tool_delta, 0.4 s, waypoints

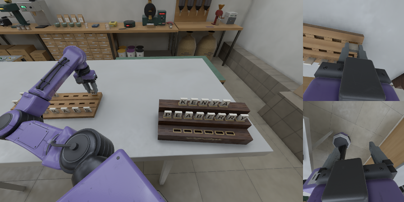R 636 168 -180, 0 100 0, 58 0 -82, 94. L -349 438 511, 0 100 1, 100 0 4, 29. Base. Head 45 46. Camera 1554, 0 72 69, 100 0 0

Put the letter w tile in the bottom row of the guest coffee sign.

R500500500 L451625455500500502485 B500500500 E499500
